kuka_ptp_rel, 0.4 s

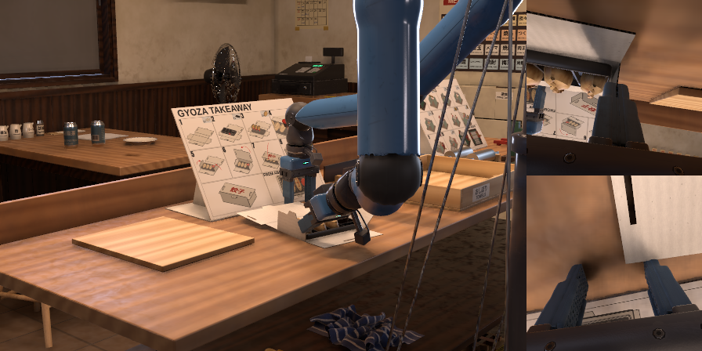R joints -4 38 43 -3 -78 11, 649 -182 816, 5 -4 -100, 11 99 -4, 59. L joints -46 -22 106 -47 -46 62, 408 46 839, 82 -9 -57, 11 99 0, 0. Torso joints 725. Base. Camera -643 1154 1241, 72 -67 -19, -68 -73 -1

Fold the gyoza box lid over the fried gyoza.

R: PTP_REL {A1 -0.06, A2 -1.54, A3 5.41, A4 0.02, A5 -3.85, A6 -0.12}
R: GRIP(59.2)
L: PTP_REL {A1 -0.05, A2 -0.04, A3 0.05, A4 -0.04, A5 -0.03, A6 0.06}
L: GRIP(0.0)
